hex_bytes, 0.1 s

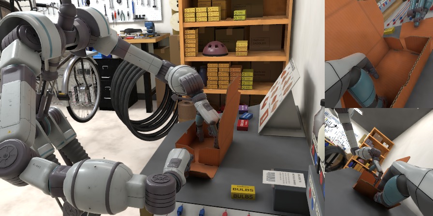R 43 547 942, 29 69 66, 27 -72 64, 0, tips 21 49 154, 24 69 155, 8 54 93. L 159 569 1212, 0 100 -1, -62 1 78, 37, tips 21 -18 153, 21 -97 155, 9 -54 93. Base. Camera 591, -2 32 95, 100 6 0

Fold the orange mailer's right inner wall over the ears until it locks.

8008057FC800800800FFF8068367E98087CA7E98008008008008008008008008009D97FC80D7FA800800800800800800800800800
